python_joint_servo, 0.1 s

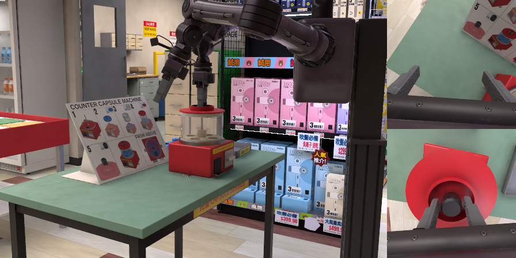R joints 120 5 -113 90 -70 30 -6, 469 24 254, 0 0 -100, 0 -100 0, 43. L joints 117 65 -102 112 -84 -6 -33, 525 320 303, 41 9 -91, 20 -98 0, 110. Torso joints 718. Base. Camera 66 1577 420, 27 -95 -16, -96 -27 1
right.servo_j([2.094, 0.095, -1.964, 1.573, -1.228, 0.519, -0.107])
right.gripper.move(0.043)
left.servo_j([2.050, 1.141, -1.782, 1.950, -1.469, -0.105, -0.578])
left.gripper.move(0.110)
torso.move(0.718)
base.move(0.000, 0.000, 0.000)

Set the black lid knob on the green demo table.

right.servo_j([2.095, 0.088, -1.967, 1.569, -1.229, 0.520, 0.361])
left.servo_j([2.051, 1.140, -1.782, 1.950, -1.470, -0.104, -0.578])
